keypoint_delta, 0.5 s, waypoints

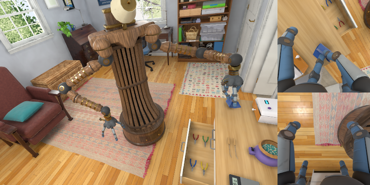R -431 1115 946, 0 100 0, 92 0 39, 195, tips 0 -110 179, 109 0 179, 0 109 179, -109 0 179. L 577 769 864, -1 98 -19, -97 4 24, 0, tips 0 10 182, 117 0 176, -1 -8 183, -117 0 176. Camera 1632, -9 58 81, 99 16 0

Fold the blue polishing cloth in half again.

R500500500500500500500500500t500500500i500500500m500500500r500500500 L451492512537499492537493494t500488494i501500499m500516492r499500499
